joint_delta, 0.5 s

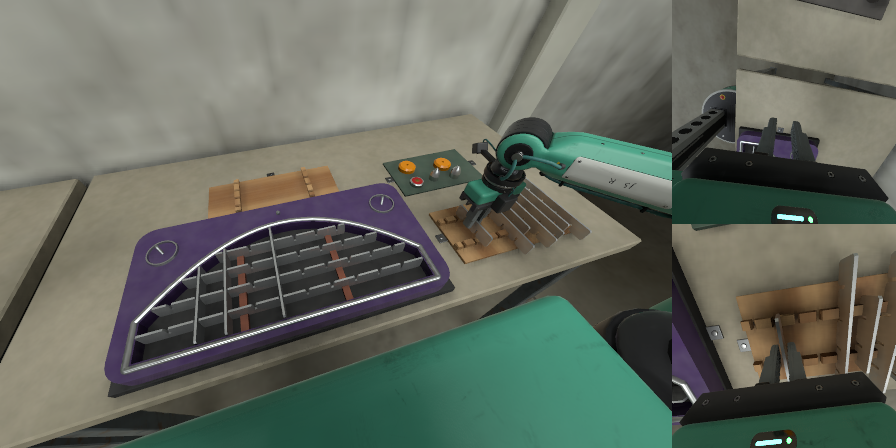R joints 86 91 -89 127 -92 88 34, 399 -448 894, 0 0 -100, 4 -100 0, 12. L joints 149 83 -121 113 -73 112 -58, 414 482 1107, 0 0 -100, 100 0 0, 22. Torso joints 559. Base. Head -17 50. Camera 126 -22 1345, 61 -19 -77, -29 -96 0

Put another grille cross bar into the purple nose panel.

R507500510501510513501488 B500500500
